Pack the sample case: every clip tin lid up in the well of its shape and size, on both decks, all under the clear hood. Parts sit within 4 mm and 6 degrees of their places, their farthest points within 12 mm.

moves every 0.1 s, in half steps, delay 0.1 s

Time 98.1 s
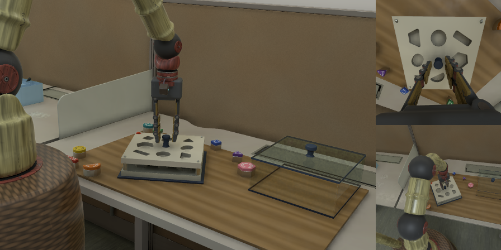C518 R488612574501600501400501502038e446467513

hold
hold
hold
R497496507500498500500
R493494522500492500500
R486494549500480500500
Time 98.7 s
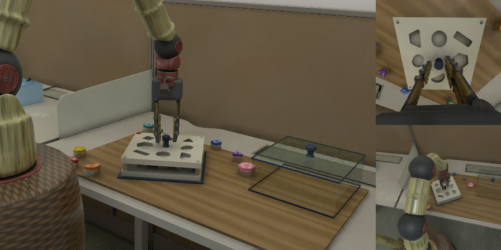C518 R488612574501600501400501502038e446467513

R477496575500470500500
R474498595500466500500
R473496600500464500500
R471496601501462502500
R473496600501462502500
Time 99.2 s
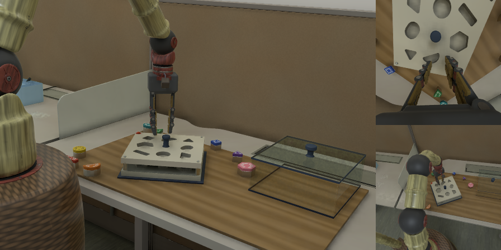C518 R483612594501600500403501477038e444474524

R473496600503462500500
R471496601503462500500
R471498601503462500500
R473502600502464499500
R471512601502464499500
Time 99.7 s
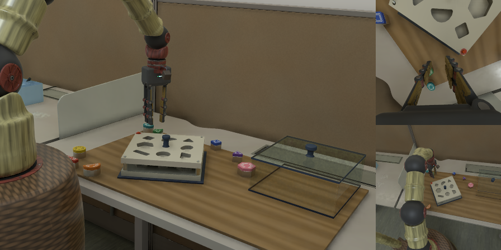C518 R475612620500600500416500445038e441486538

R471522601503462500500
R473532597503464500500
R476536588503468500507
R484530560503476500500
R489520533503486500500
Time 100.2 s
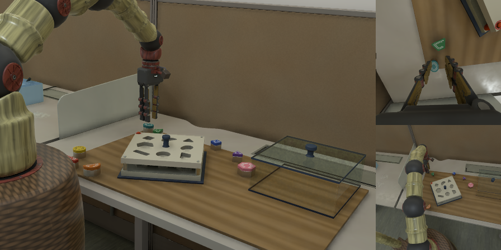C518 R468619646500600499438500422038e438508554

R495504511
hold
hold
hold
hold
